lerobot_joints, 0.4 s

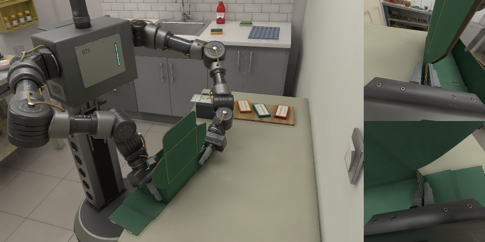R joints 90 31 -110 105 -58 -32 -26, 598 -202 22, 50 5 -87, 8 -100 -1, 2. L joints 80 22 -122 74 14 29 -103, 614 -6 46, 9 -94 -34, -100 -8 -2, 14. Torso joints 741. Base. Camera 1109 -655 734, -56 64 -53, 77 63 -5
{"right_j1.pos": 90.0, "right_j2.pos": 31.4, "right_j3.pos": -109.9, "right_j4.pos": 105.0, "right_j5.pos": -57.6, "right_j6.pos": -32.3, "right_j7.pos": -26.3, "right_grip.pos": 2, "left_j1.pos": 79.6, "left_j2.pos": 22.4, "left_j3.pos": -121.6, "left_j4.pos": 73.9, "left_j5.pos": 13.7, "left_j6.pos": 28.5, "left_j7.pos": -102.5, "left_grip.pos": 12, "t1.pos": 741.3, "forward.pos": 0.0, "left.pos": 0.0, "turn_left.pos": 0.0}

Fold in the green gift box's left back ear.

{"right_j1.pos": 89.3, "right_j2.pos": 31.5, "right_j3.pos": -110.4, "right_j4.pos": 105.4, "right_j5.pos": -56.7, "right_j6.pos": -34.3, "right_j7.pos": -26.6, "right_grip.pos": 0, "left_j1.pos": 82.9, "left_j2.pos": 32.3, "left_j3.pos": -124.0, "left_j4.pos": 78.9, "left_j5.pos": 12.4, "left_j6.pos": 33.6, "left_j7.pos": -104.4, "left_grip.pos": 12, "t1.pos": 740.8, "forward.pos": 0.2, "left.pos": 0.0, "turn_left.pos": 0.0}
